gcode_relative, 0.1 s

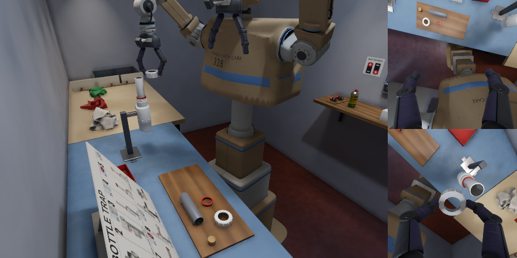R 355 -183 359, 0 1 -100, 50 -87 0, 49, tips 0 -33 146, 0 33 146. L 254 128 471, 0 0 -100, 0 -100 0, 126, tips 0 75 146, 0 -74 147. Base. Camera 839 672 592, -56 -69 -46, -77 64 -3

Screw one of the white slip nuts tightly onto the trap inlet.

T1 G91 G1 X2.9 Y-13.8 Z4.2 A0.0 B0.0 C0.0 S33.9
T2 G91 G1 X0.1 Y-0.6 Z0.1
